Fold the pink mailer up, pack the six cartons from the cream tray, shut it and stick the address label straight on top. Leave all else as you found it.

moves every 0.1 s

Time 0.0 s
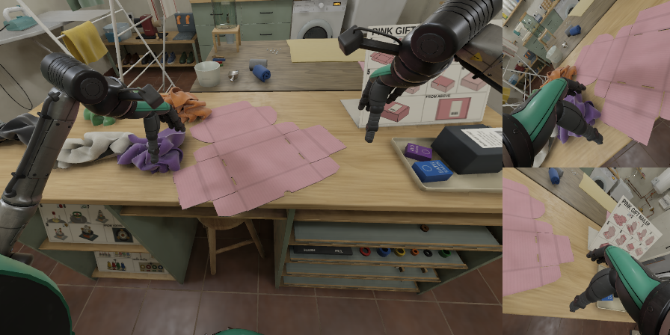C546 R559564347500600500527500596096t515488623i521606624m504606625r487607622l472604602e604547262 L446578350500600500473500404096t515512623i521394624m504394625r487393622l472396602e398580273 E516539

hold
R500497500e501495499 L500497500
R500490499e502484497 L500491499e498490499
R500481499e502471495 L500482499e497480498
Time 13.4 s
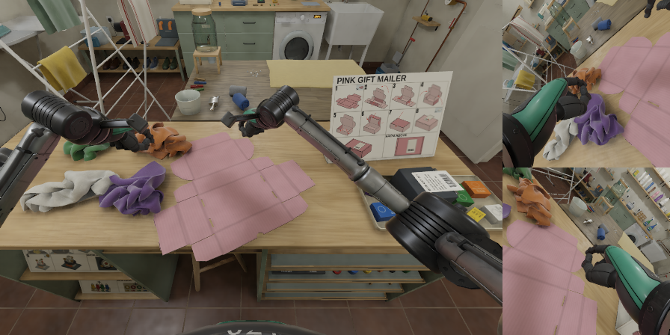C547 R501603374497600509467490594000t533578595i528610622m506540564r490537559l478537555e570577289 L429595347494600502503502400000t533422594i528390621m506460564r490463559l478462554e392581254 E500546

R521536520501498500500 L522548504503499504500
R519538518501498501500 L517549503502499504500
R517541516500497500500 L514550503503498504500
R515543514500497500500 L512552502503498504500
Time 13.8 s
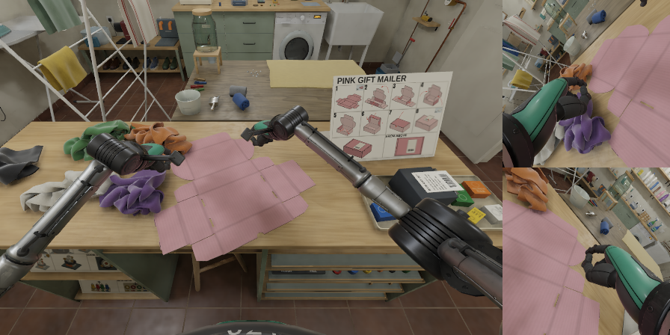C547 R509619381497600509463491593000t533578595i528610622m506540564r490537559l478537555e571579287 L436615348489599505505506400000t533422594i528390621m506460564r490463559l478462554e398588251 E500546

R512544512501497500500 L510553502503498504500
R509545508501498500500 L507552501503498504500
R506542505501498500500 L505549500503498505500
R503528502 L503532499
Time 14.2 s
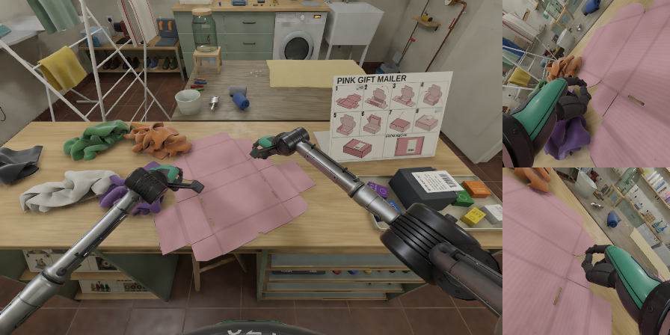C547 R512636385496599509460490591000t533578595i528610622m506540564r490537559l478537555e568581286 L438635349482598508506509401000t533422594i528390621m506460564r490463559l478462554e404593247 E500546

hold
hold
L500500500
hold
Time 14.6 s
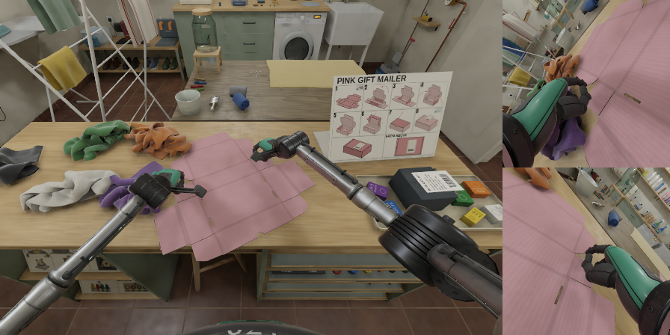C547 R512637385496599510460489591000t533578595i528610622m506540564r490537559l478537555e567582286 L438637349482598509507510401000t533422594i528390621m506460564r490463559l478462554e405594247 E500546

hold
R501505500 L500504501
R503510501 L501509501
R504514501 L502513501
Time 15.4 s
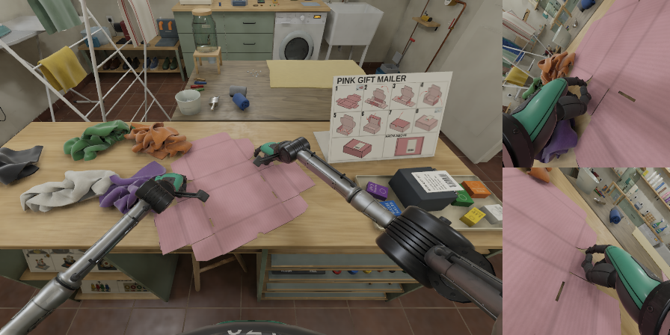C547 R514642385496599510460489591000t533578595i529611621m506540564r490537559l478537555e566582286 L439642349482598509507510401000t533422594i528390621m506460564r490463559l478462554e407595247 E500546

Ri500499500
hold
hold
R500503500i500498501 L500503500
R500505500i500497501 L500506500
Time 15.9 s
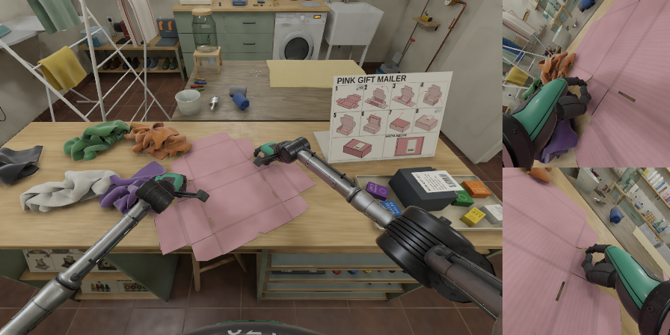C547 R514642385495599510460489591000t533578595i529611621m506540564r490537559l478537555e566582286 L439642349482598509507510401000t533422594i528390621m506460564r490463559l478462554e407595247 E500546

L500506500
Li501501500
Li501502501
Ri500496502 Li501503501
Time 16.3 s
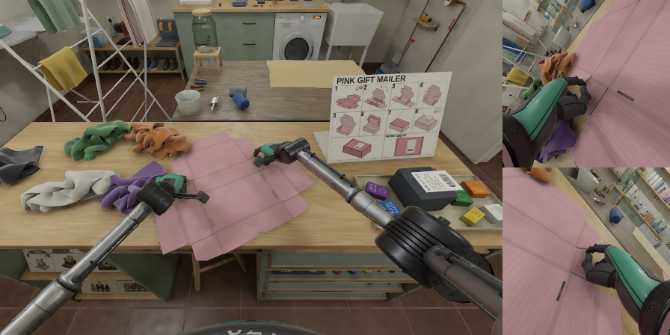C547 R513643386495599511460488591000t533578595i529611620m506540564r490537559l478537555e566582286 L439643350482598510507511401000t533422594i528388621m506460564r490463559l478462554e407595246 E500546

Ri500496502
R500504499 L501503501i502503501
R498503497i500495502 L503503502i502504502
R496503495 L505502502
R494502495 L506502502
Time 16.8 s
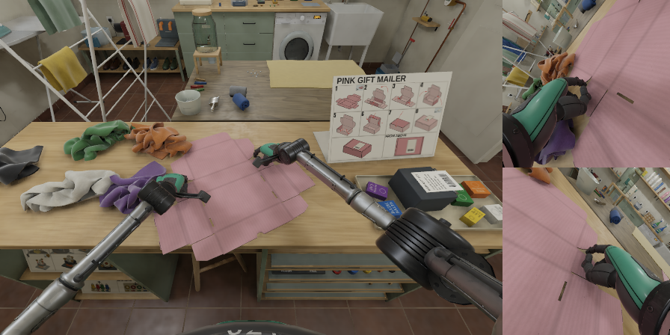C547 R513642385495599511461488591000t533578595i528611621m506540564r490537559l478537555e567583285 L440643350482598510507512401000t533422594i528389621m506460564r490463559l478462554e407595247 E500546

R499502495 L510501504498501500500
R508502496i501494502 L515502507499502500500
R517503498499501499500 L519502511499503500500
R520503499499503499500e514499497 L519502514499504500500
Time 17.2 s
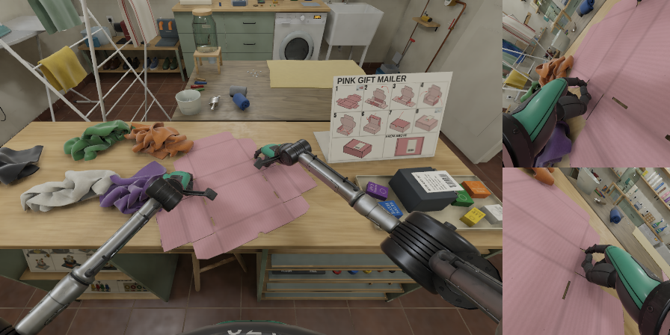C547 R515642383495599511461488591000t533578595i530610621m506540564r490537559l478537555e569584284 L445642353482598511505512401000t533422594i528390622m506460564r490463559l478462554e411597250 E500546

R521503499e513499497 L518502516498505501500i502502500
R520503499498503499500i498495501e512499497 L518502517498505500500
R519503498498503500500 L517503518499505500500i503501500
R519503499499504499500i499496501 L515503520499505500500i504500500
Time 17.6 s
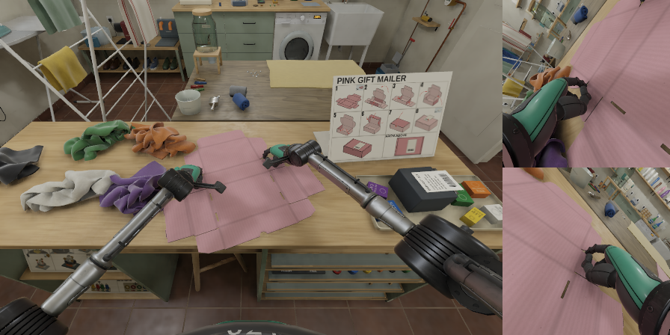C547 R522642383496599511465488593000t533578595i529609621m506540564r490537559l478537555e574584282 L451642359483598511500511401000t533422594i527392622m506460564r490463559l478462554e415597256 E500546

R519503499499504499500i499495502 L514503520499506500500
R519503499499505499500i500497502 L513503521498506500500i504499499
R518503498498505500500 L513503521499506500500i504498499
R518503498498505499500 L512503522499505500500
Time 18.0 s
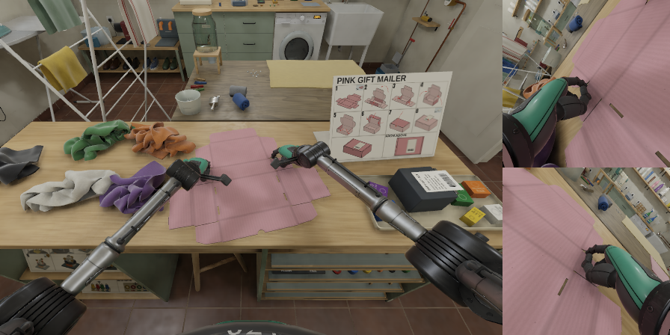C547 R530642382496599511471488595000t533578595i528609622m506540564r490537559l478537555e578584280 L455642367483598512493511401000t533422594i529392622m506460564r490463559l478462554e420596263 E500546

R518503499498505499500 L512503522499506500500i503499500
R518503498499506499500 L511502523499506500500i503499500
R518504497499506499500i500497501 L511502523499506501500i502499500
R517504497499507499500 L511503523499505501500
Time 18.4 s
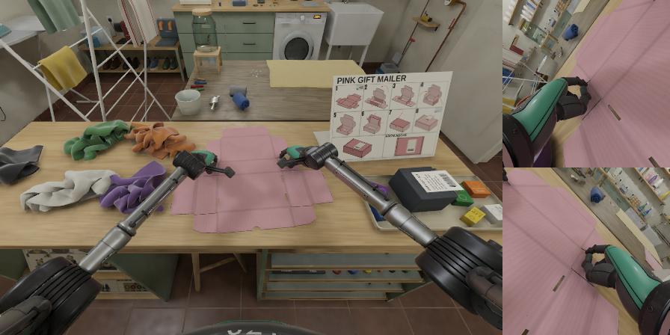C547 R536642381497599511478488597000t533578595i529609622m506540564r490537559l478537555e581585277 L459642376484598513486511402000t533422594i530390621m506460564r490463559l478462554e424593271 E500546

R514503497498506500500 L509502518499504500500
Ri499497501 L505502510499503500500
hold
R501503500 Li500500499
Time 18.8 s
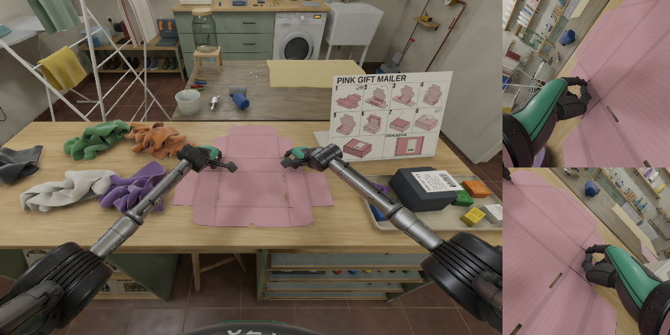C547 R539642381497599511483489598000t533578595i530610621m506540564r490537559l478537555e582585276 L462642381485598514482511402000t533422594i531390621m506460564r490463559l478462554e427591275 E500546

Li499500500
R501500499499501499500 L500501500
R500488495498502499500 L498493501499503500500
R498475489497503499500i498496501 L497485502498506499500e489492505
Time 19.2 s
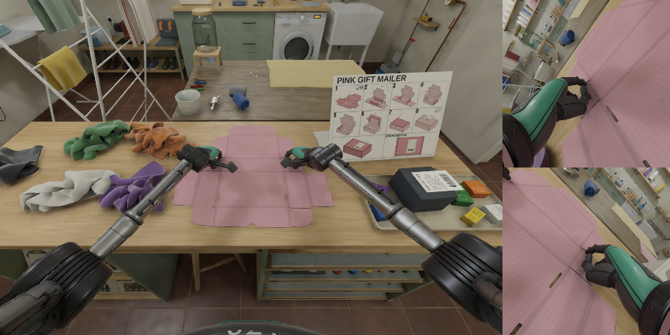C547 R540641380498599510484489598000t533578595i529609622m506540564r490537559l478537555e583585275 L462642380485598513481510402000t533422594i529389621m506460564r490463559l478462554e426591274 E500546

R491468474496503499500i499498500 L503479502497510499500i499501500e488489508
R485471458496503499500i500502499 L512478498496514498500
R481478447496503500500i501503499 L521481496495516498500
R480484445496503500500i501503499e514505479 L528484495495517497500
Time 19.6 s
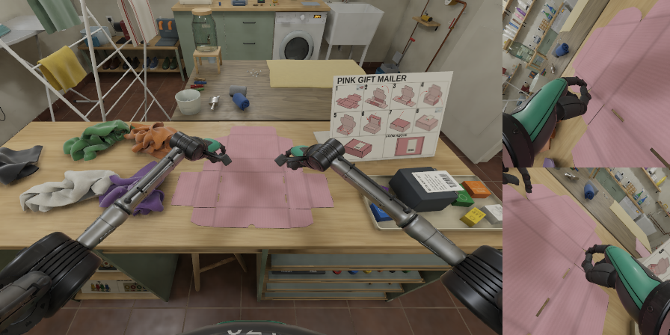C547 R535630365499600506488494599000t533578595i528608622m506540564r490537559l478537555e589586269 L465634380489599511465506407000t533422594i529390621m506460564r490463559l478462554e423587278 E500546

R480489444496503500500 L534489495496517497500
R480492443496502500500 L537493495496517497500
R479495442496502500500 L538499495496517498500
R479498442497502499500 L535502496496516498500
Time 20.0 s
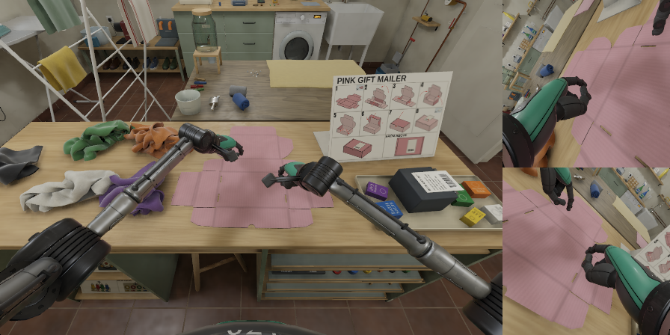C547 R527626343499600502492498600000t533578595i529610621m506540564r490537559l478537555e593589260 L480631378495600507444502417000t533422594i528390621m506460564r490463559l478462554e427584282 E500546

R479500442497503499500 L530507497496516497500
R479503442496503500500e499508481 L524511499495516497500
R479506443496503500500 L515515502496515497500
R480511444496503500500 L508518503497512498500
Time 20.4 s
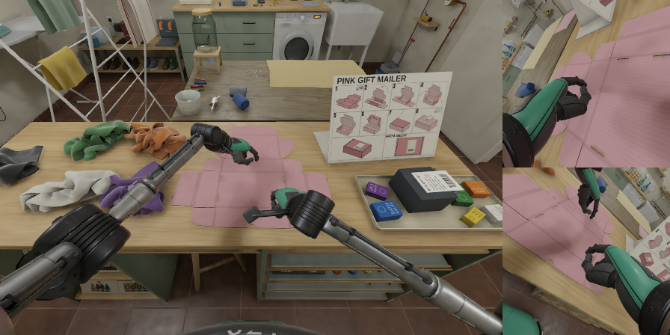C547 R519628320500600499496501600000t533578595i529610621m506540564r490537559l478537555e593593252 L490635377499600501427500431000t533422594i528390621m506460564r490463559l478462554e434581287 E500546

R481519449495503499500 L502520502498507499500
R483525457495504499500 L501518501
R489519474 L500512500
Li500501501
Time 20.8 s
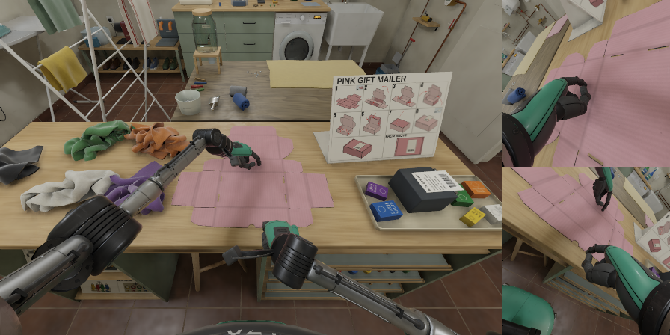C547 R512635303500600494500506600000t533578595i529610621m506540564r490537559l478537555e589597244 L491641379501600500423501436000t533422594i529390621m506460564r490463559l478462554e438580290 E500546

R500501501499500500500
hold
hold
R499505502 L499507499499500502500
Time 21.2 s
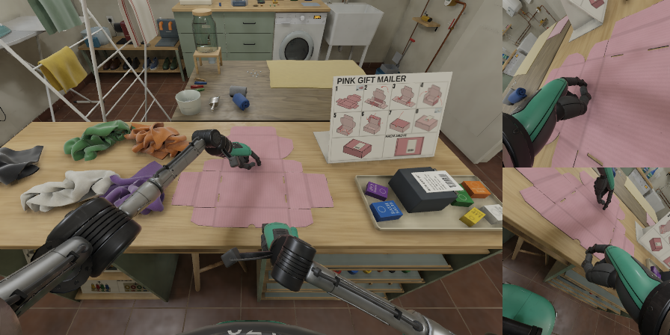C547 R512636303500600493500507600000t533578595i529610621m506540564r490537559l478537555e589597244 L491641379502600501423502436000t533422594i529390621m506460564r490463559l478462554e438580289 E500546

R498510503
R498513503500501500500 L499507500
R498512504 L500507500
R498508503
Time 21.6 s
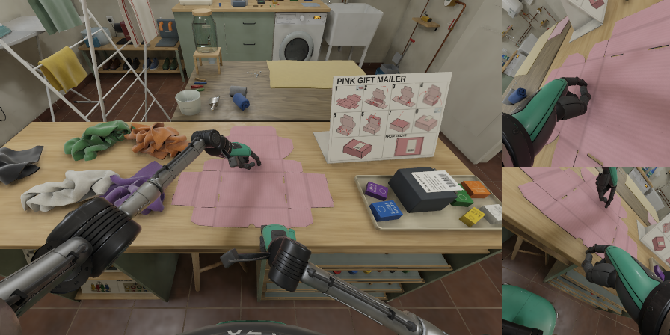C547 R511640304500600493501507600000t533578595i529610621m506540564r490537559l478537555e588598244 L491641379502600501423503436000t533422594i529390621m506460564r490463559l478462554e438580289 E500546

L500508499498500503500
Ri501499501
hold
hold
R501503504
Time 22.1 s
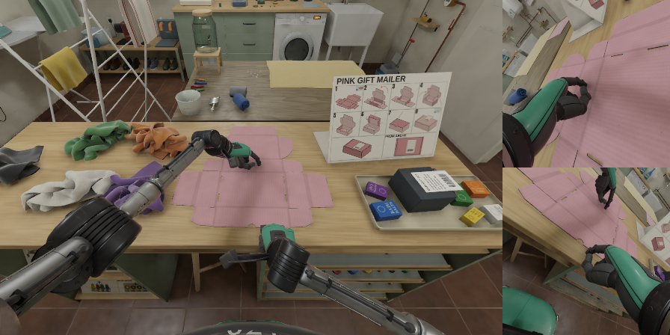C547 R511640305500600495501505600000t533578595i528610621m506540564r490537559l478537555e588598244 L491641379502600502423503437000t533422594i529390621m506460564r490463559l478462554e438580290 E500546

R501503508 Li500502500
R501502510
R501502510499500500500i501500500 Li500502501
R501505506504500500500e503498501 L499507500i500503501
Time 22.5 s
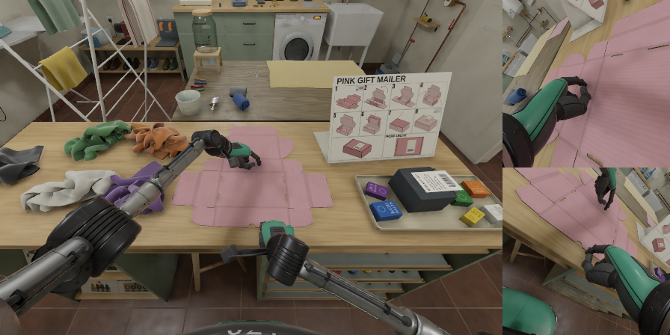C547 R511640307500600495501505600000t533578595i529608622m506540564r490537559l478537555e587598246 L491641379502600502423503437000t533422594i529390621m506460564r490463559l478462554e438580289 E500546

R501509503510500499500e506498495 Li499503502
R502512500514500499500
R501513500515500500500
R501513501515501500500i500504498 L499507499
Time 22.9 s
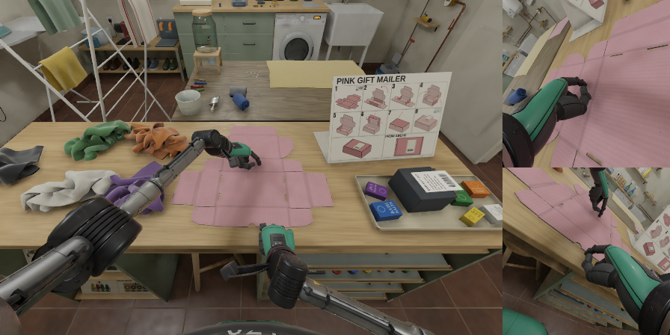C547 R511642308500599513501487599000t533578595i529606623m506540564r490537559l478537555e589597242 L491641379502600501423503437000t533422594i529389621m506460564r490463559l478462554e438580290 E500546

R501513502515501499500i500505498
R501513503515500499500i500506498
R501512503515500499500 Li500505502
R501507503511500500500i500506498 Li501505502
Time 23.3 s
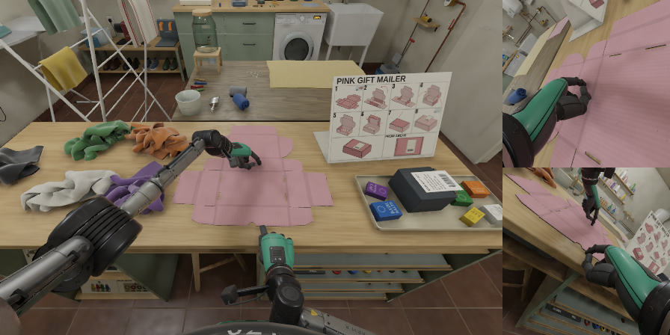C547 R511646309500594535501465594000t533578595i529608622m506540564r490537559l478537555e590597237 L491641379502600501423502436000t533422594i528387621m506460564r490463559l478462554e438580290 E500546

R501501503507500500500 Li501506502
R501496505505501500500i500505498 Li502506502
R501494505506501500500 Li502507502
R501492506507501500500 Li502508503
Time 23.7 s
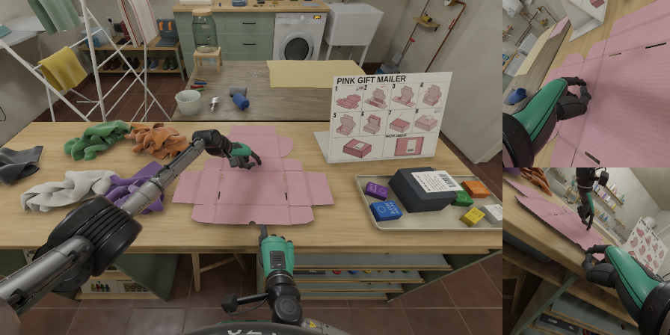C547 R511645309500590544501456590000t533578595i529608622m506540564r490537559l478537555e590597236 L491641379502600501423502436000t533422594i528387620m506460564r490463559l478462554e438580289 E500546

R501490506508500500500i500507497e502499504 Li502509503
R501485508507500500500i500508497 Li502510503
R501479510505500500500i501509497
R501470513501501500500 Li502511503
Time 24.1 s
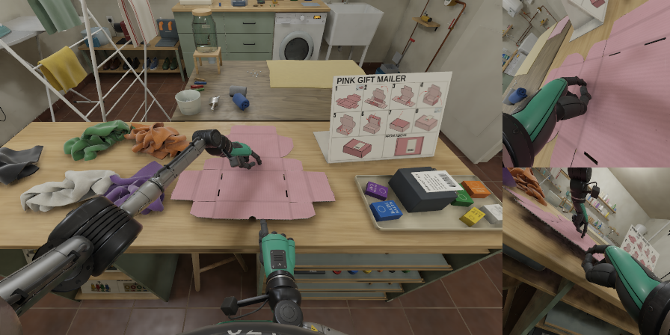C547 R511639311500585552501448585000t533578595i528610621m506540564r490537559l478537555e591597237 L491641379502600501423502436000t533422594i529388620m506460564r490463559l478462554e438580289 E500546

R501462516497501500500i501504498
R500454519494500500500i500497501 Li501510503
R501450524493500500500i500495502e497498523 Li500510504
R500450530493500500500e493499530
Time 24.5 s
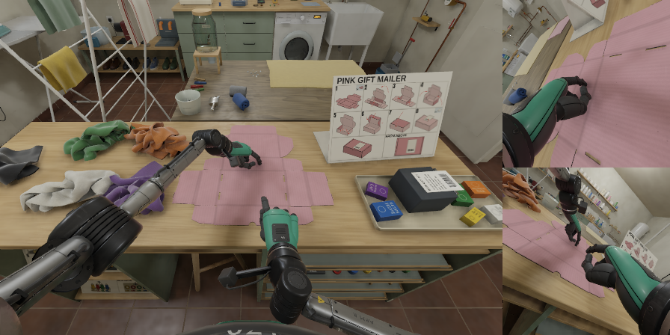C547 R511623318500588547501453588000t533578595i529612620m506540564r490537559l478537555e591596242 L491641379502600501423503436000t533422594i529389621m506460564r490463559l478462554e438580289 E500546

R500456531493500500500
R500472521i500499500
R500488509 Li500511503
hold
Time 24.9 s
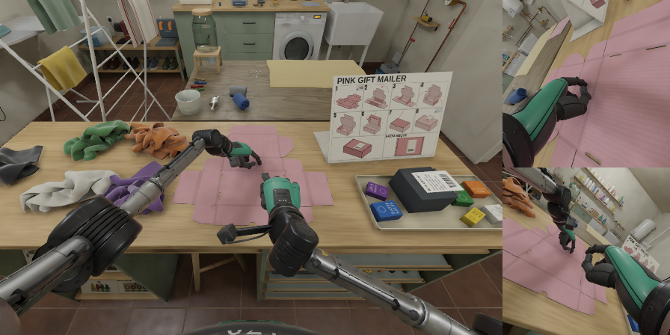C547 R511611326500591541501459591000t533578595i529610621m506540564r490537559l478537555e588596250 L491641379502600501423503436000t533422594i529390621m506460564r490463559l478462554e438580289 E500546

R500500500500500500500 L498507496498501503500
hold
hold
R500503483493500500500 L497508497
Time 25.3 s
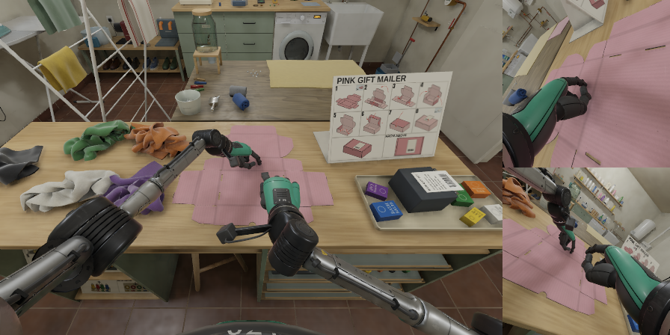C547 R511611326500591540501460591000t533578595i529610621m506540564r490537559l478537555e587596250 L491641379502600502423503437000t533422594i529390621m506460564r490463559l478462554e438580289 E500546

R501507466485500500500 L497509497
R501512460481500500500
R501518466481500500500 L498510496
R501526473481500500500e498502493 L498510497
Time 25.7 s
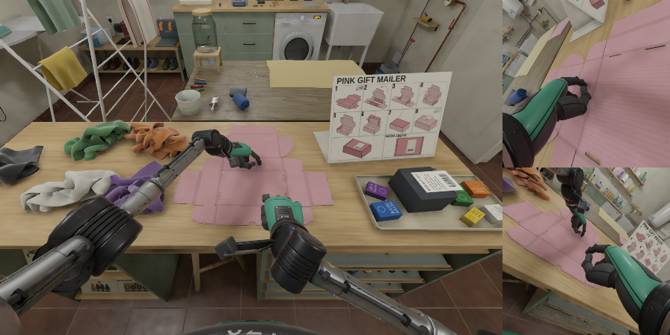C547 R512617311500599517501483599000t533578595i529610621m506540564r490537559l478537555e587598246 L491641379503600502423503437000t533422594i529390621m506460564r490463559l478462554e438580289 E500546

R500531480480500500500 Li500511504
R500537488481500500500 L498511497
R500539495482500500500
R501534501488499500500 L498512497
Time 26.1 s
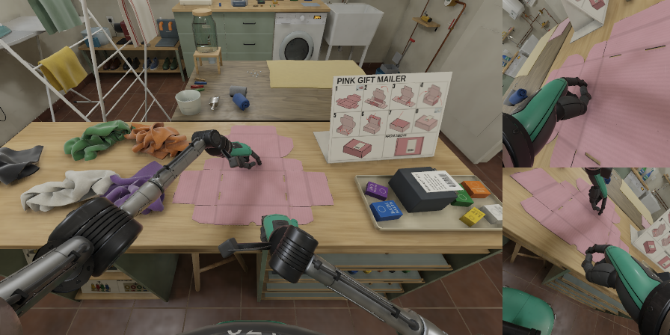C547 R512631305500600492501508600000t533578595i529610621m506540564r490537559l478537555e585599244 L491641380503600502423504437000t533422594i529390622m506460564r490463559l478462554e439580289 E500546

R501525505 L498513497
R501519506499500500500 Li499511503
R500516506 L498514496
R500510505
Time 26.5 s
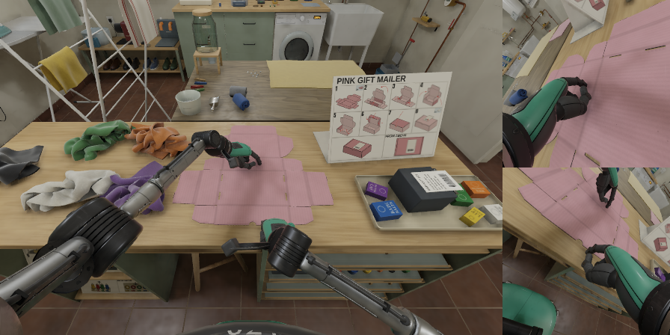C547 R512639307500599490501510599000t533578595i529610621m506540564r490537559l478537555e585599244 L492641380504600503423505437000t533422594i529390621m506460564r490463559l478462554e439580289 E500546

hold
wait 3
R500501502
R500501503
Ri499500500
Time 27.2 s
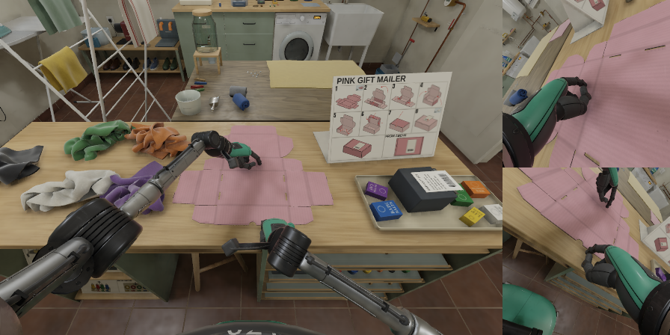C547 R512639307500600490501510600000t533578595i529610621m506540564r490537559l478537555e585599244 L492641380504600503423505437000t533422594i528390621m506460564r490463559l478462554e438581289 E500546

R501501503
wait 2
Li500512503
R500501503
R500501505
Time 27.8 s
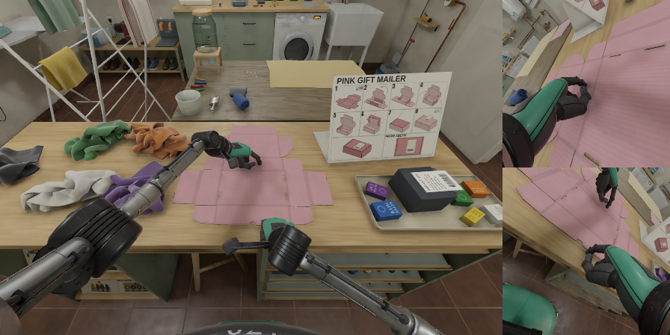C547 R512639308500600490501510600000t533578595i528610621m506540564r490537559l478537555e585599244 L491642380504600503423505437000t533422594i529390621m506460564r490463559l478462554e438581289 E500546

R500502507 Li500512504
R500502508
R501505506503500500500i501501500 Li500513504
R501509504509500500500 Li500513504
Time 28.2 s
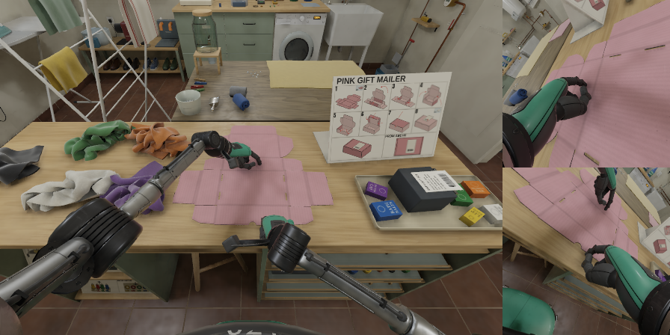C547 R512639310500600494501506600000t533578595i528605623m506540564r490537559l478537555e584599245 L491642380504600503423505437000t533422594i528389621m506460564r490463559l478462554e439581290 E500546

R501512501514500499500e509497489
R501514501516500499500
R501514502516500500500i502507498 L498513498i501513504
R501515502516501500500
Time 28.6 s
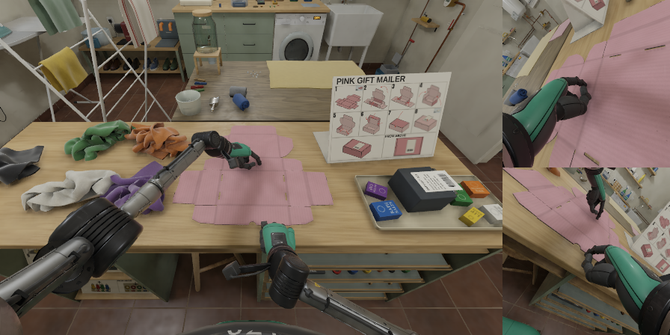C547 R512643311499598518501482598000t533578595i528604624m506540564r490537559l478537555e588598239 L491642380504600503423505437000t533422594i529389621m506460564r490463559l478462554e439581290 E500546

R501515503516501499500i502511496 Li501514504
R501515504516500499500i502512496
R501513505512500499500i502512495
Ri502513495
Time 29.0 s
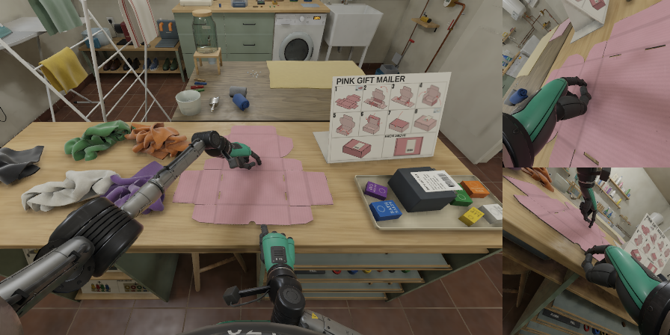C547 R511646311500592538501462592000t533578595i528606623m506540564r490537559l478537555e589598234 L491642380504600503423505436000t533422594i529389621m506460564r490463559l478462554e439580290 E500546

Ri502510496
Ri502512495 Li501515505
Ri502513495
R501504507499500500500
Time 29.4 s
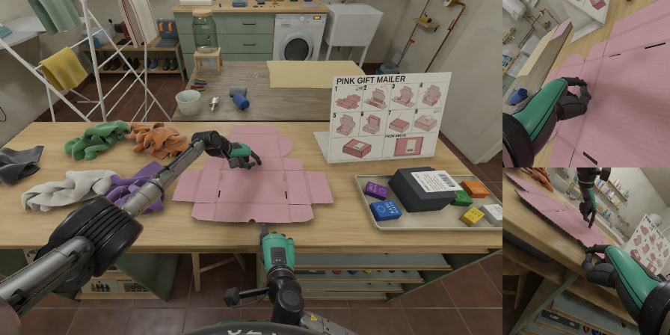C547 R512647311500592538501462592000t533578595i530614620m506540564r490537559l478537555e589598234 L491642380504600503423505436000t533422594i529389621m506460564r490463559l478462554e439580290 E500546

R501502506502500500500i501509496 Li501515504
R501499504506500500500i501503498 Li500514504
R501497504509501499500t500499500
R500496504509501500500i500501499
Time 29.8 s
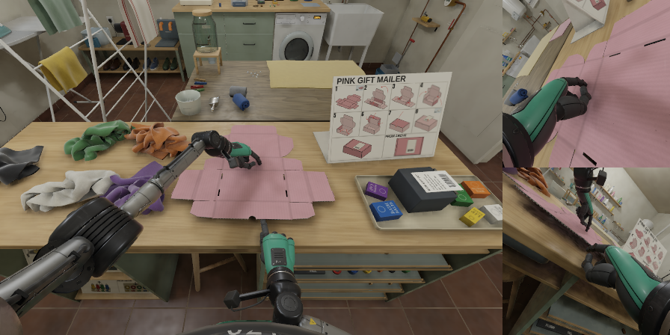C547 R512646313501588547501453588000t533578594i531617618m506540564r490537559l478537555e588598233 L491642380504600503423505436000t533422594i529390621m506460564r490463559l478462554e439580289 E500546

R500493504508500500500i499501499
R500489505506500500500i499500500
R500483506504500500500e504498504
R500481506503500500500i499500500
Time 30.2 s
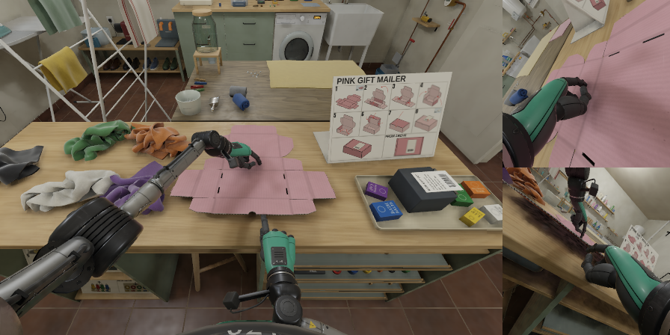C547 R512641314501585553501447585000t533578594i530615619m506540564r490537559l478537555e589598233 L491642380504600503423505436000t533422594i529390621m506460564r490463559l478462554e439580289 E500546

R500486505i499499500
Ri499499501
Ri499499501
Ri499499501 Li500514503
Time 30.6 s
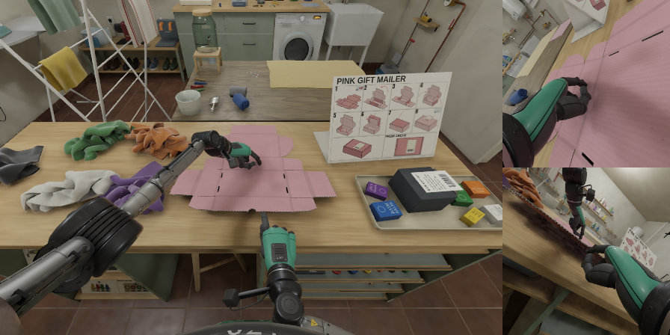C547 R512639315501584554501446584000t533578594i529611621m506540564r490537559l478537555e589598234 L491642380504600503423505436000t533422594i529390621m506460564r490463559l478462554e439580289 E500546

Ri499500500
R501497502
R501483506497500500500 Li500515504
R501467512494500500500 Li500516504
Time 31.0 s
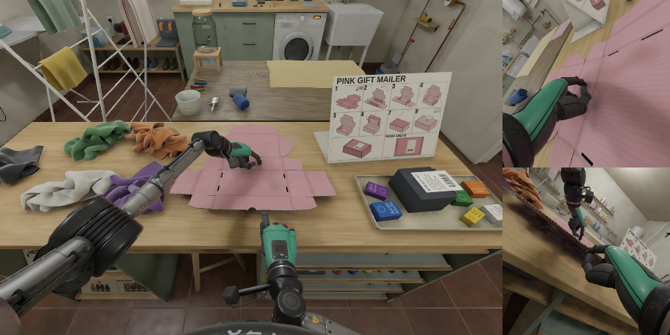C547 R512634316501585552500448585000t533578594i528609622m506540564r490537559l478537555e589598234 L491642380504600503423505436000t533422594i529389621m506460564r490463559l478462554e439580289 E500546

R501455520493500501500e500500517
R500451526492500501500i500502498e496501524 Li500516505
R500450532492500500500e490502530 Li500517505
R500454533493500500500e486501532
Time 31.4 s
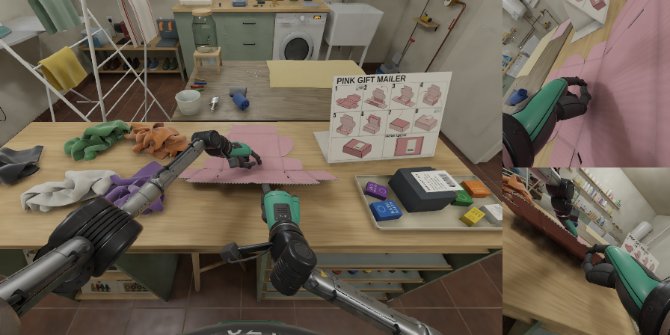C547 R512616325501590543501457590000t533578594i528609621m506540564r490537559l478537555e588598242 L491641380504600503423505436000t533422594i529390621m506460564r490463559l478462554e439580289 E500546

R500471523495500500500i501503499 Li500516505
Ri501503499
hold
hold
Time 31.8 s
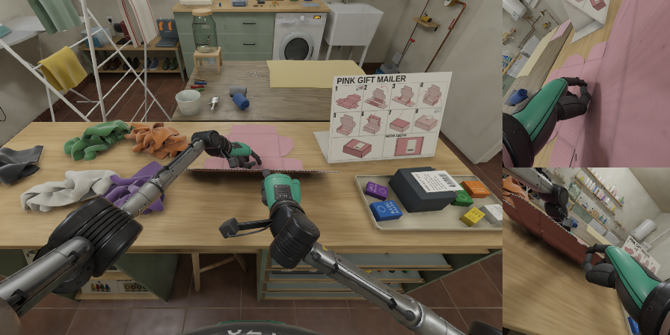C547 R512610329500591540501460591000t533578594i529610621m506540564r490537559l478537555e586598248 L491641380504600503423505436000t533422594i529390622m506460564r490463559l478462554e439580289 E500546

Ri501502500
R500508496
R500521485499500500500i500501500 Li500515504
R500534477498500500500
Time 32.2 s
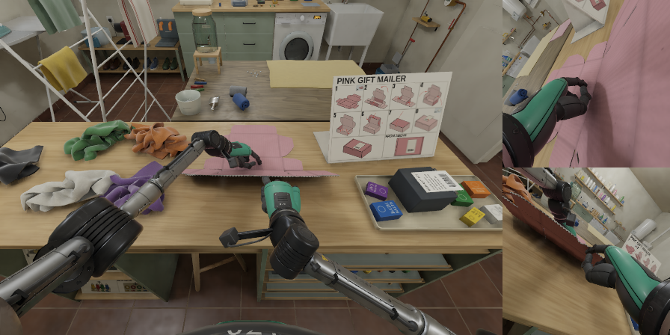C547 R512616325500592540501460592000t533578594i529610621m506540564r490537559l478537555e586598246 L492641380504600503423505437000t533422594i529390622m506460564r490463559l478462554e439580289 E500546

R500539475498500500500
R500541478498500500500
R500542481497500500500e505499485
R500543488496500500500e502500491
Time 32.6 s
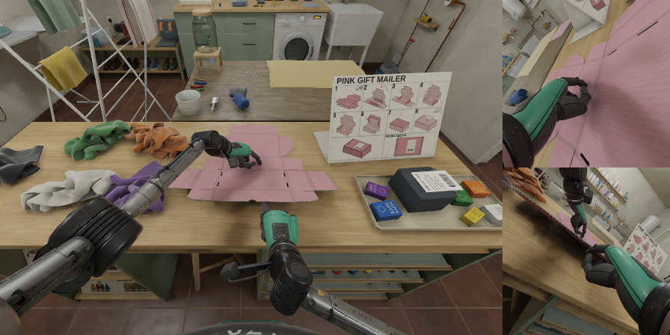C547 R512632316500593537501463593000t533578594i529610621m506540564r490537559l478537555e589598237 L492641380504600503423505437000t533422594i529390622m506460564r490463559l478462554e439580289 E500546

R500544496496500500500e498501496 Li500515503
R500535502497500500500e496502499
R500518503i500499500
R500505502 Li499516504
